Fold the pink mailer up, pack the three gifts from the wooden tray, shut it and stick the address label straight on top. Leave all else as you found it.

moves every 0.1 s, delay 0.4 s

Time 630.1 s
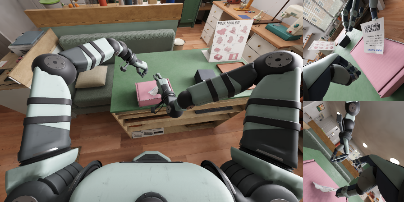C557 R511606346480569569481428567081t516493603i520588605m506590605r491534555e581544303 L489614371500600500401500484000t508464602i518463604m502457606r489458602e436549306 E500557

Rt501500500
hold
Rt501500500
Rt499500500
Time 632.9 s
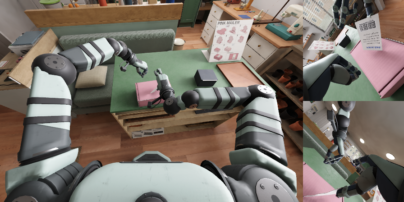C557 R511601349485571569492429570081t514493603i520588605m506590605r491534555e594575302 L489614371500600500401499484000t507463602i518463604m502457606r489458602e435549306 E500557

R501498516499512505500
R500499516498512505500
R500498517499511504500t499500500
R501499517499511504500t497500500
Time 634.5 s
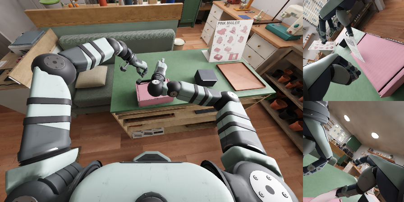C557 R513599367502574567532436570081t515493603i520588605m506590605r491534555e580589307 L489614371500600500401500484000t508463602i518463604m502457606r489458602e436549306 E500557

Rt501500500
hold
Rt501500500
Rt499500500 Lt500500499
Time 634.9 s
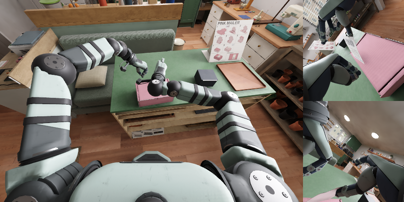C557 R513599368502574567532436570081t515493603i520588605m506590605r491534555e580589307 L489614371500600500401500484000t508463602i518463604m502457606r489458602e436549306 E500557

Rt497500500
Rt501500500
hold
Rt501500500
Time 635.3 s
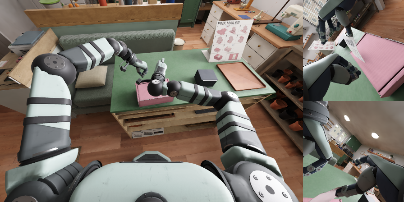C557 R513599367502574567532436570081t516493603i520588605m506590605r491534555e580589307 L489614371500600500401500484000t508464603i518463604m502457606r489458602e436549306 E500557

Rt499500500
Rt497500500
Rt501500500 Lm501503498
hold
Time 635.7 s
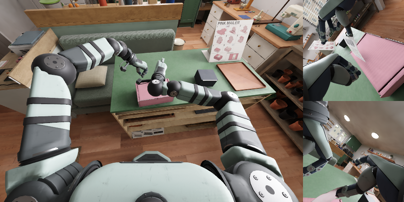C557 R513599367502574567532436570081t515493603i520588605m506590605r491534555e580589307 L489614371500600500401500484000t507464602i518463604m502457606r489458602e436549306 E500557

hold
Rt499500500 Lt500499501
Rt497500500
Lt500499500
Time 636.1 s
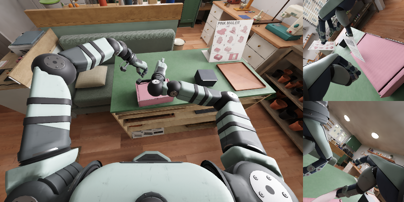C557 R513599367502574567532436570081t514493603i520588605m506590605r491534555e580589307 L489614371500600500401500484000t507464602i518463604m502457606r489458602e436549306 E500557

Rt502500500
Lm500503499
Rt501500500
hold
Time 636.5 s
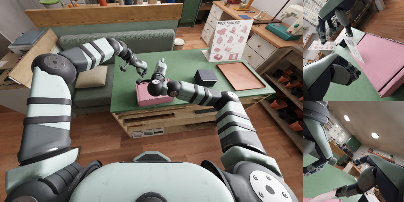C557 R513599367502574567532436570081t515493603i520588605m506590605r491534555e580589307 L489614371500600500401500484000t508464603i518463604m502457606r489458602e436549306 E500557

Rt497500500
Rt501500500
hold
Rt501500500
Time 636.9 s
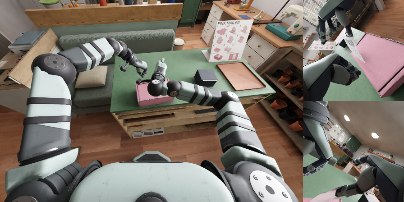C557 R513599367502574567532436570081t516493603i520588605m506590605r491534555e580589307 L489614371500600500401500484000t507464602i518463604m502457606r489458602e436549306 E500557

Rt499500500
Rt497501500
Rt501500500
hold
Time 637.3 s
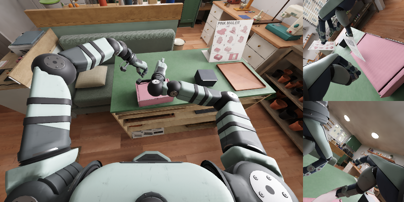C557 R513599367502574567532436570081t515493603i520588605m506590605r491534555e580589307 L489614371500600500401500484000t507464602i518463604m502457606r489458602e436549306 E500557

hold
Rt499500500
Rt497501500
hold
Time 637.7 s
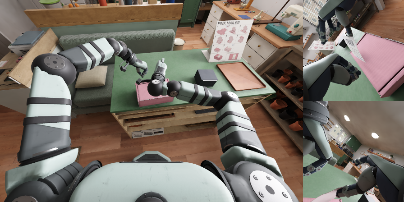C557 R513599367502574567532436570081t514494603i520588605m506590605r491534555e580589307 L489614371500600500401500484000t507464602i518463604m502457606r489458602e436549306 E500557

Rt502500500
hold
hold
Rt499500500
